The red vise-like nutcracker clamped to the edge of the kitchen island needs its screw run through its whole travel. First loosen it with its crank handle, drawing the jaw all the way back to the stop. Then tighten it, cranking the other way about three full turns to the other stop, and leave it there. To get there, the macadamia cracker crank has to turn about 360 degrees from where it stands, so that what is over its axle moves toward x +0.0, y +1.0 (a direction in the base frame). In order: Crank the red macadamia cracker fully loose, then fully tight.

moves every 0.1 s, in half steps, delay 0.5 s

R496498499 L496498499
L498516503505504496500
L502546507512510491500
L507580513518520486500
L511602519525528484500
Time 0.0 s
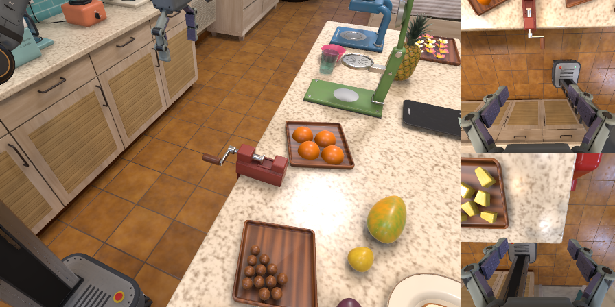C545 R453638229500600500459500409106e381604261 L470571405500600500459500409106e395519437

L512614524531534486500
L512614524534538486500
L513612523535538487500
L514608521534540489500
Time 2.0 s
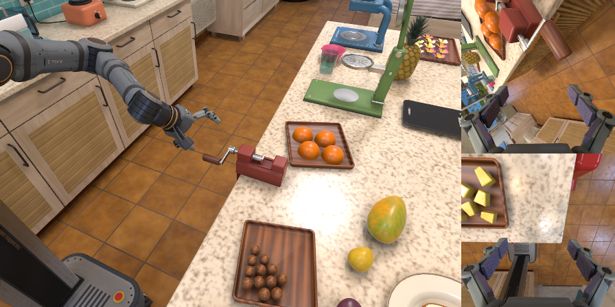C545 R452637230500600500459500409106e381604261 L479641409557571541433569473106e396595449

L475500458507496452500
L474494449508498453500
L472490438510502457500
L473490428512506461500
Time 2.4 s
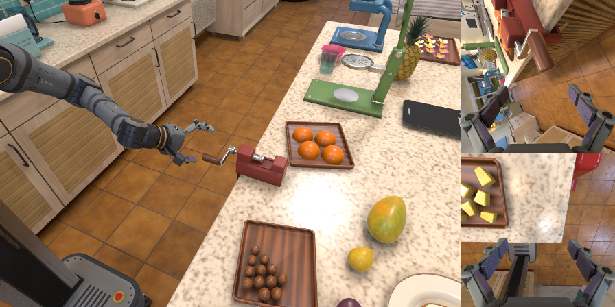C545 R452638230500600500459500409106e381604261 L478647406572555543452584474106e380618439

L475490425512510469500
L478492427513512477500
L486496443509512485500
L491500465
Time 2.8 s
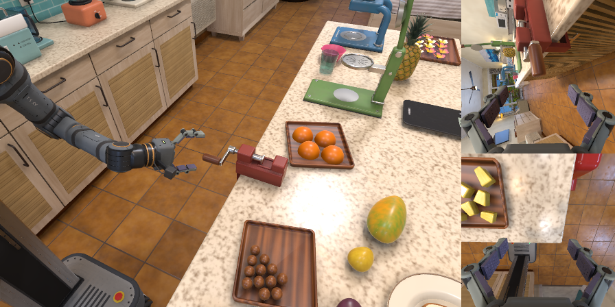C545 R452638229500600500459500409106e381604261 L475647399582533546476594475106e362633420

hold
hold
L497500500
hold
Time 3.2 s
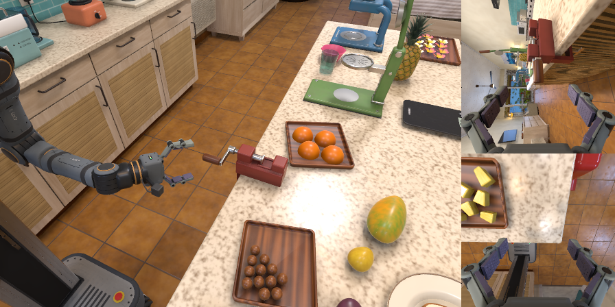C545 R452638229500600500459500409106e381604261 L471645388588516545491598482106e348638398

hold
hold
L496496502
hold
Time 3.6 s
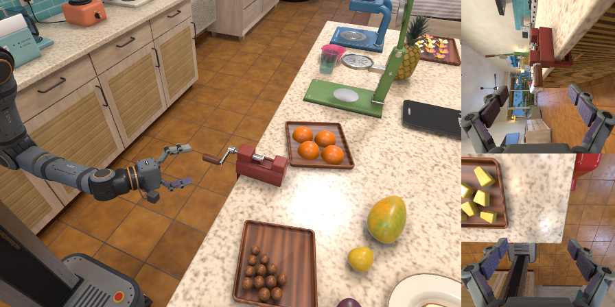C545 R452638229500600500459500409106e381604261 L471646385590513542493598484106e344638392

hold
hold
L502498504500500500460
L527502514500500500460
L554506525500500500460
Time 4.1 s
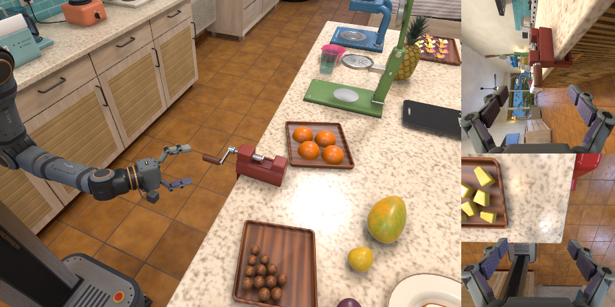C545 R452638229500600500459500409106e381604261 L470646385590513542493598484106e344638392

R499498502 L567508532
L561506530500500500460
L541504522500500500460
L521500512500498500460
L508500506500500500460
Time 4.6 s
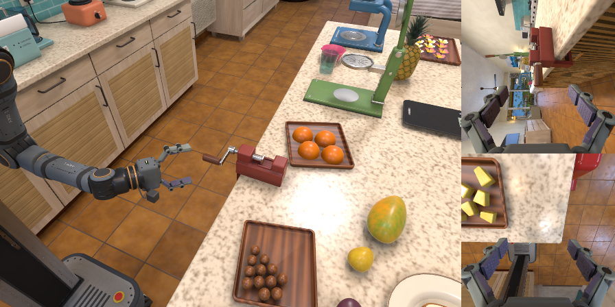C545 R452638229500600500459500409106e381604261 L471646385590513542493598484106e345638394

L502498501500500500461
hold
hold
hold
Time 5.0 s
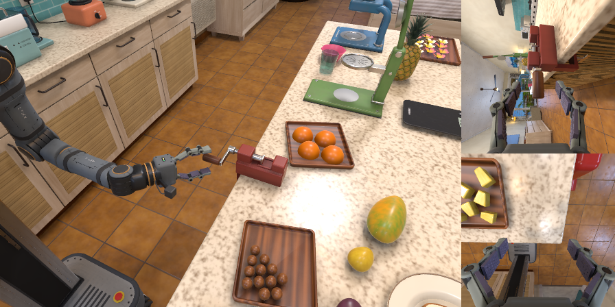C545 R453638229500600500459500409106e381604261 L481647390590513542493599484065e357639402

hold
L499498502500500500496
hold
hold
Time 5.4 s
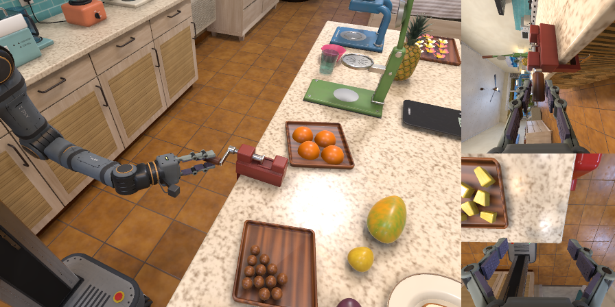C545 R452638229500600500459500409106e381604261 L482647390590513542493599484023e358639403

L499484502
L500470503
L504448511
L508432522
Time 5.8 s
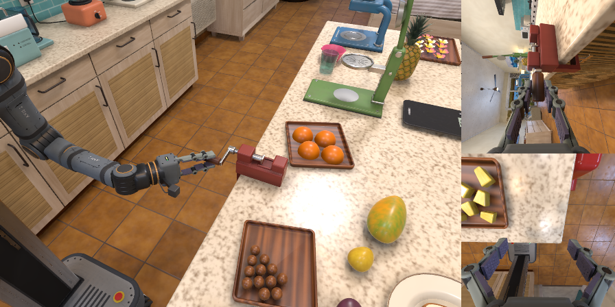C545 R452638229500600500459500409106e381604261 L482647390590513542493599484023e358639403

L516426541
L524432557
L533446574
L538464585
L540490592
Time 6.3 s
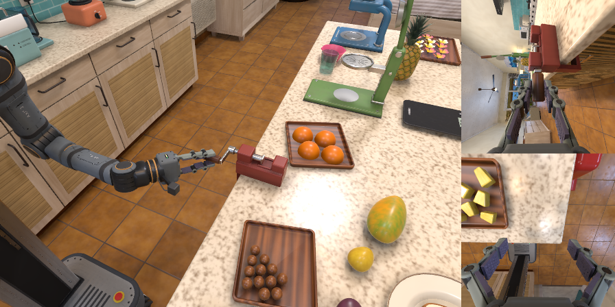C545 R453638229500600500459500409106e381604261 L482645390590515542492598483023e359639404

L541512598501498498507
L540538595502498501505
L537560589
L530580572
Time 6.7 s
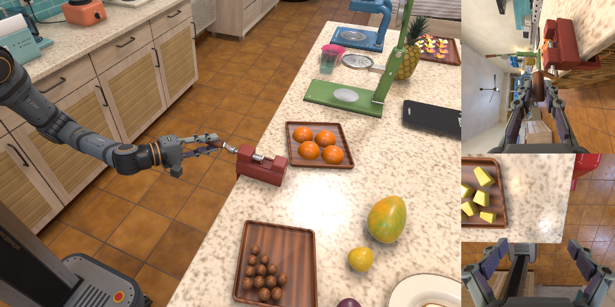C545 R452638229500600500459500409106e381604261 L486634397590514542493598484023e367634419

L519592550
L507596523502498501506
L495594496
L483588469
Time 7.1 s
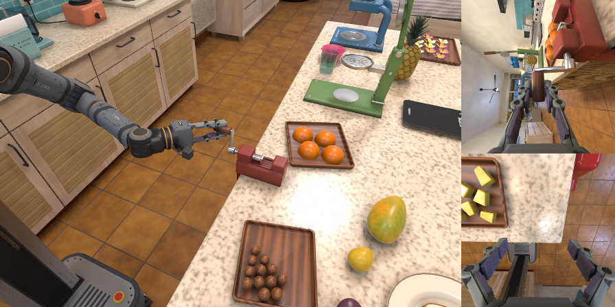C545 R452637229500600500459500409106e381604261 L492634411590513541494598484023e377620438

L474580449
L466562430
L460544418
L456518407
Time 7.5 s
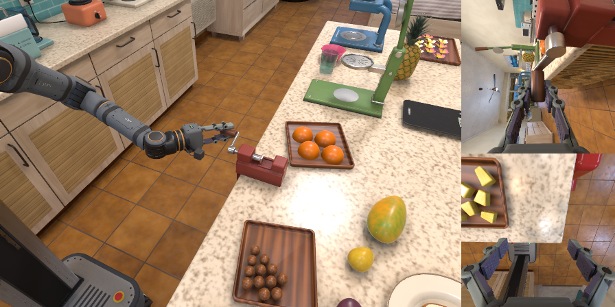C545 R452638230500600500459500409106e381604261 L496647421590513542493599484023e377621437

L452496402500500500508
L452468402500502500506
L457446408
L464432426
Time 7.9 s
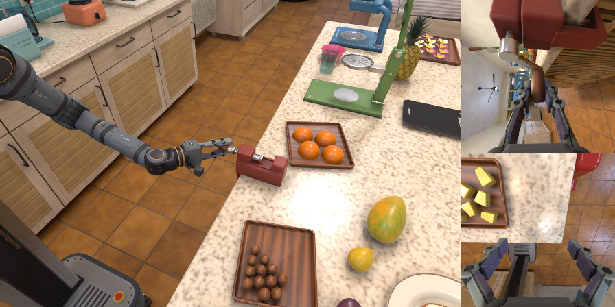C545 R453638230500600500459500409106e381604261 L494660416590513542493599484022e371631424

L473428443
L481438462
L487444475
L491456485
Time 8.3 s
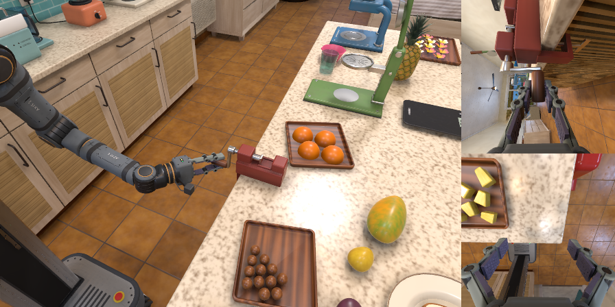C545 R453638230500600500459500409106e381604261 L488662402589514543493598484023e364637411

L492464491502500497507
L494474495502500497505
L495484496
hold
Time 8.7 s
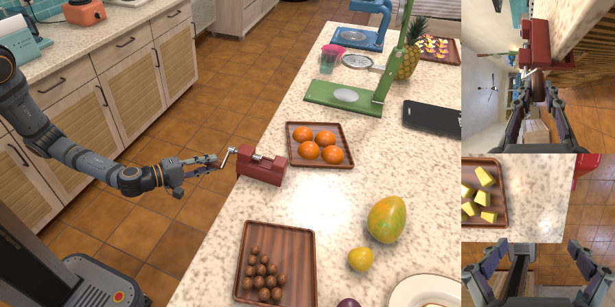C545 R453638230500600500459500409106e381604261 L483652392589514543492598483023e359639403

L495484496500502497500
hold
hold
hold
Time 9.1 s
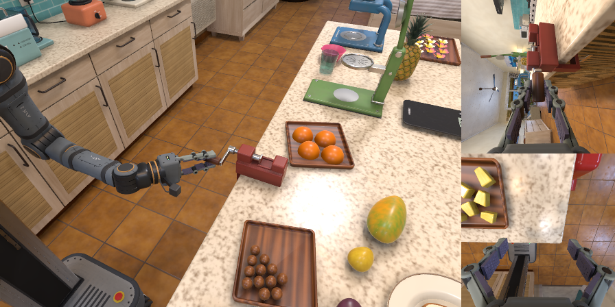C545 R453638229500600500459500409106e381604261 L483647391589514543492598484023e359639403

hold
L495504496
L496524499
L499548507
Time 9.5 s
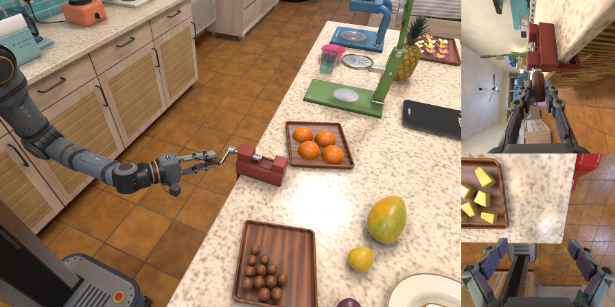C545 R453638230500600500459500409106e381604261 L483647391589515543492598484023e358639403

L507574521
L517588544498500503507
L527582569496498505506
L540562595
L546532610
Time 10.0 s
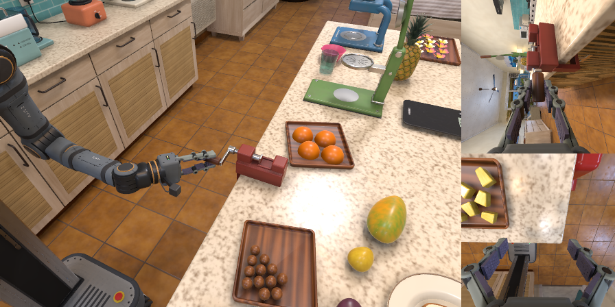C545 R453637230500600500459500409106e381604261 L483647391590513542493598484023e359639403

R498496503 L549498617
L547466612
L537434595
L526412571501498498500
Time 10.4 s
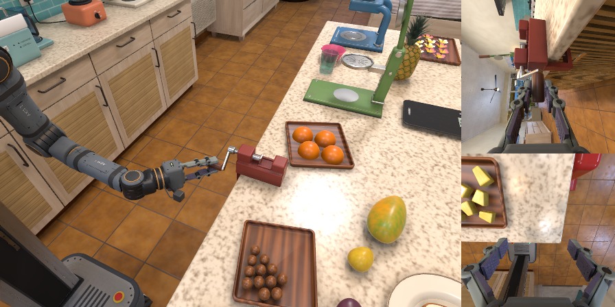C545 R452638229500600500459500409106e381604261 L485658395590512541494599485023e361638407

L512398540
L500392510
R494498498 L486394479
L474402455
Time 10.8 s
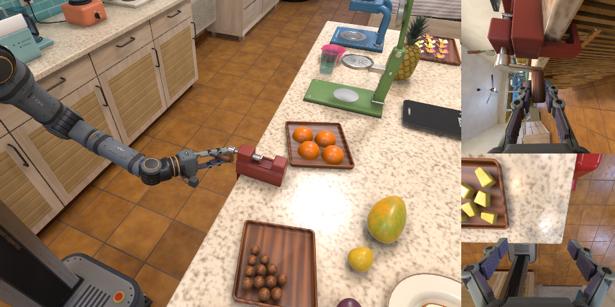C545 R453638230500600500459500409106e381604261 L493662412590514542492598484023e369633421

L464420432
L456442413
R497498498 L450468398
L445496389
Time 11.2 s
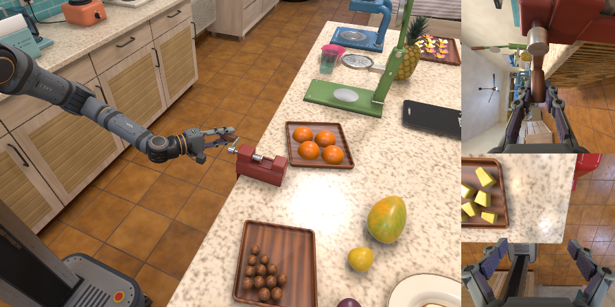C545 R453638230500600500459500409106e381604261 L497648421590513542493599485022e376622436

L448526391
L452552399
L462574422
L473590446
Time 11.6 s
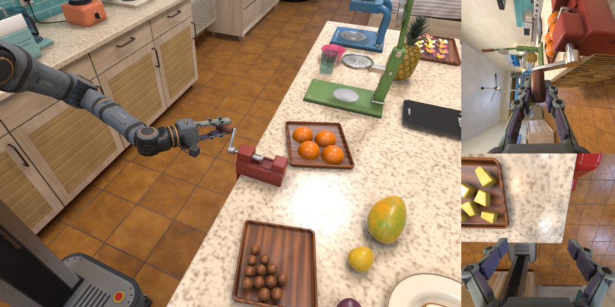C545 R453638230500600500459500409106e381604261 L493635413589513543493599485023e377620438

L486598476
L496604505
L511602534
L523590561
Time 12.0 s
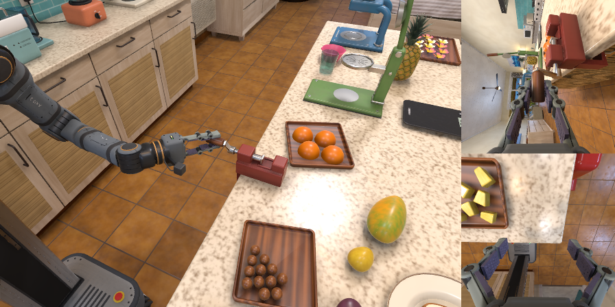C545 R453638229500600500459500409106e381604261 L486636397589512543494599485023e365636414

L536566587
L544540606
L547508612
L547476612
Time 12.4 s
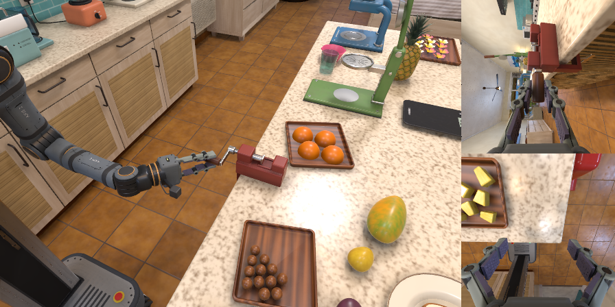C545 R452637229500600500459500409106e381604261 L483650391590511543495599486023e359639403

L539444599
L531420580
L518402552
L507394523
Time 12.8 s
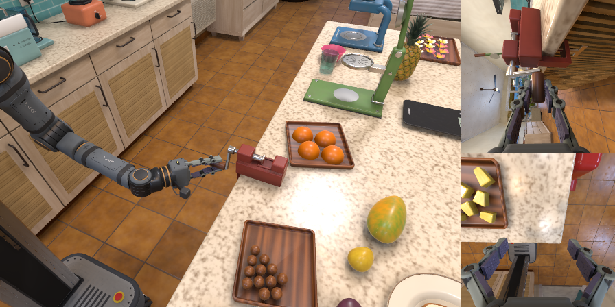C545 R452638229500600500459500409106e381604261 L488662401590513541493599485023e364637412

L493394492
L481398462
L469412435
L460430415
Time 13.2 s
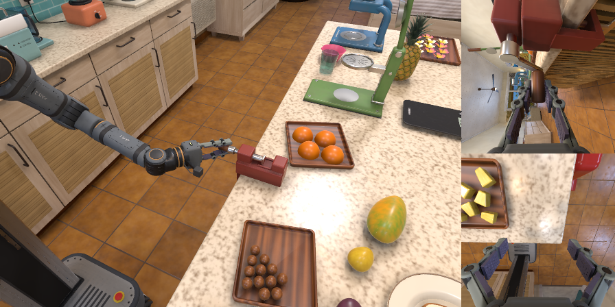C545 R453638229500600500459500409106e381604261 L495657418590513542493599485023e373628428

L452458396
L448484388
L448516388
L452544396
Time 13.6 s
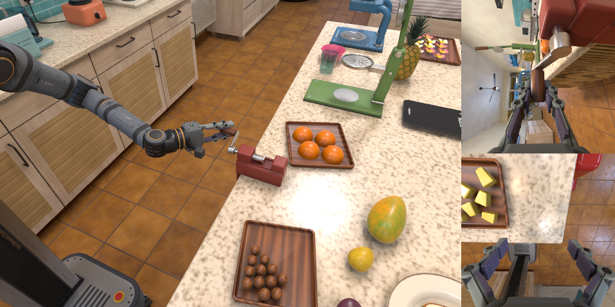C545 R453637230500600500459500409106e381604261 L496642420590513543493599485022e378618440

L461568416
L470586438
L483598466
L495606494
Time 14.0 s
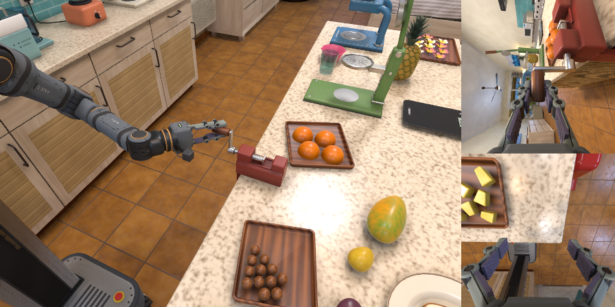C545 R452637229500600500459500409106e381604261 L490633406589512543494599485023e373627430

L509602527
L521592552
L533570579
L541546598
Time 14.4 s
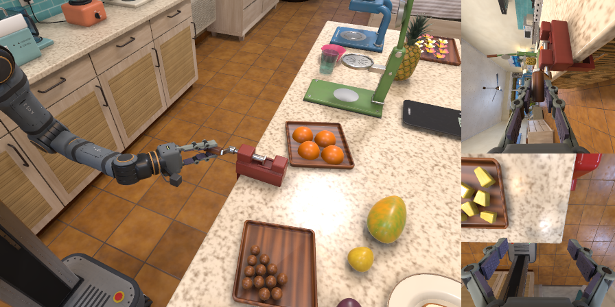C545 R453638229500600500459500409106e381604261 L484641393590511543495599486023e361638406

L546516610
L548486614
L543452604
L536426587
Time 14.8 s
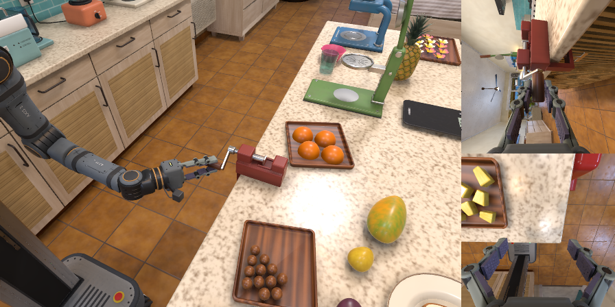C545 R452638229500600500459500409106e381604261 L484656394590512542494599485023e360639405

L523406558
L511394529
L495390496
L483394469
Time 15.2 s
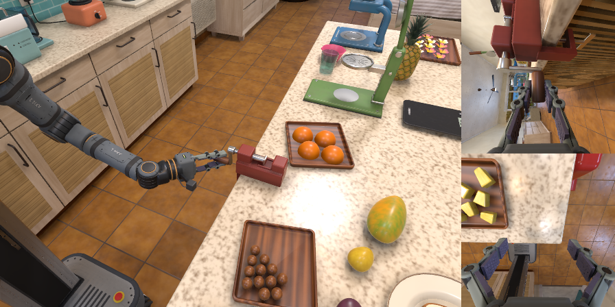C545 R453638229500600500459500409106e381604261 L491662409590514542492598484023e368634419

L471406442
L463422421
L453448400
L449474389
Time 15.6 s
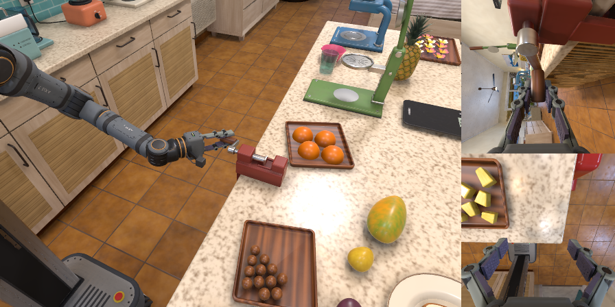C545 R453637230500600500459500409106e381604261 L497651421590513543493599485022e375623435

L447508385
L450534392
L458554411
L469562435
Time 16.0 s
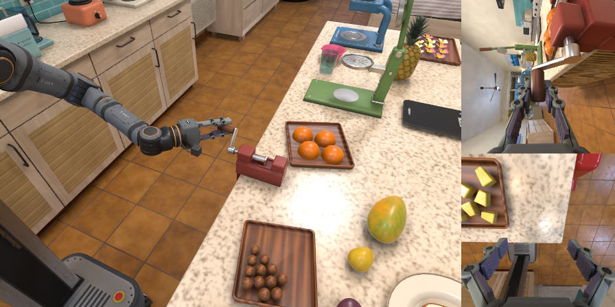C545 R453637230500600500459500409106e381604261 L494636416589513543493599485023e378618439

L479560458
L485554473
L491544485
L493536492
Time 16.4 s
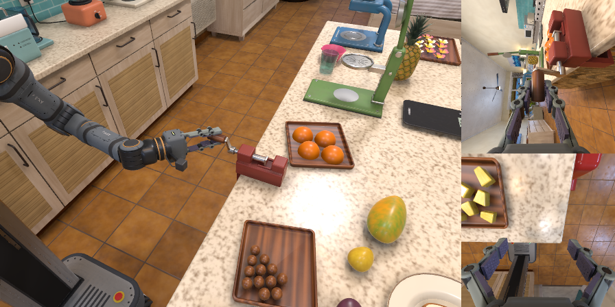C545 R452638229500600500459500409106e381604261 L486635399590511543495599485023e367634419

L495524496
hold
L498510499
hold
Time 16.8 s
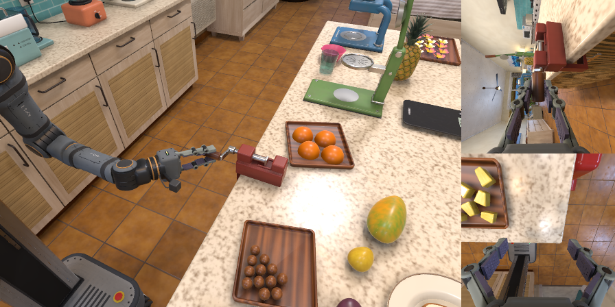C545 R452637229500600500459500409106e381604261 L483644391589511543494599485023e359639404

hold
hold
L494510501498500503540
L492508501498500503540
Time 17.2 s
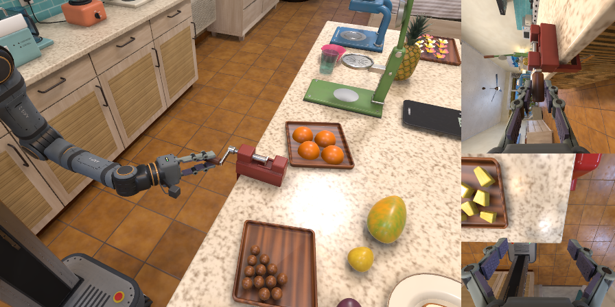C545 R452637229500600500459500409106e381604261 L482647390590511543495599485023e359639402

L483508502498500503540
L473504499499500504540
L456494491499500502540
L439490480500500500540
L425488469500500500540
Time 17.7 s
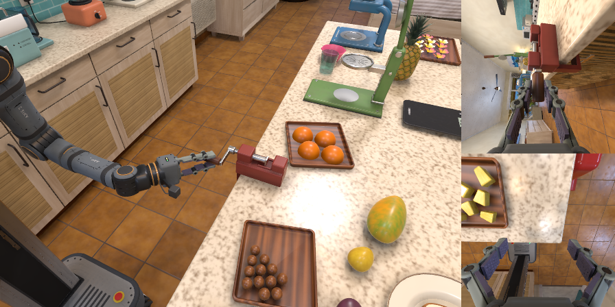C545 R452637229500600500459500409106e381604261 L482647390590511543495599485023e359639402

L419486464500500500532
L426486468
L446490475
L469494488
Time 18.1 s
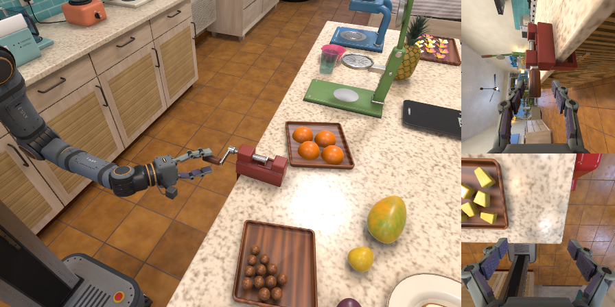C545 R453638229500600500459500409106e381604261 L479649390590513542493598484060e355639402

hold
L496498499
hold
hold
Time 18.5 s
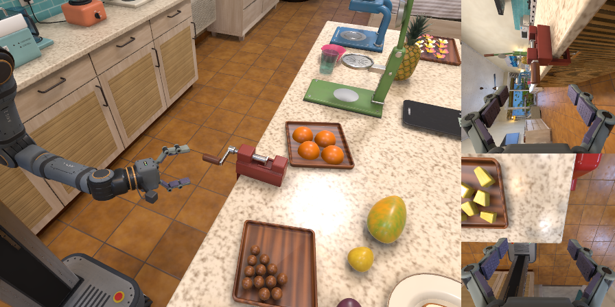C545 R452638229500600500459500409106e381604261 L468647385589514542492598484106e341637392

hold
hold
hold
hold
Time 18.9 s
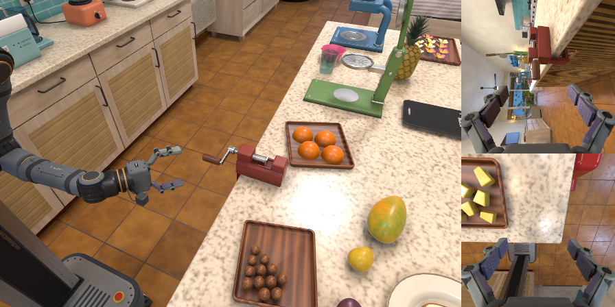C545 R452638229500600500459500409106e381604261 L464646383590513542493598484106e336635388

hold
hold
hold
hold
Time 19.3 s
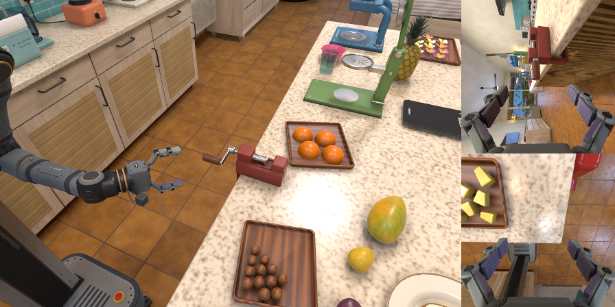C545 R452638229500600500459500409106e381604261 L464646383590513542493598484106e336635387

hold
hold
hold
hold
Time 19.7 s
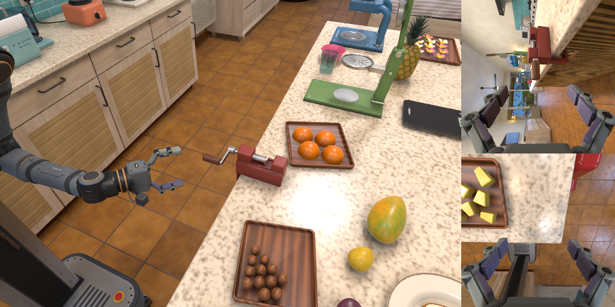C545 R452638229500600500459500409106e381604261 L464646383590513542493598484106e336635387

hold
hold
hold
hold
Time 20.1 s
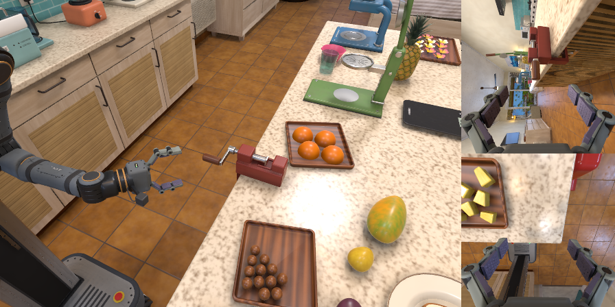C545 R452638229500600500459500409106e381604261 L464646383590513542493598484106e336635387

done
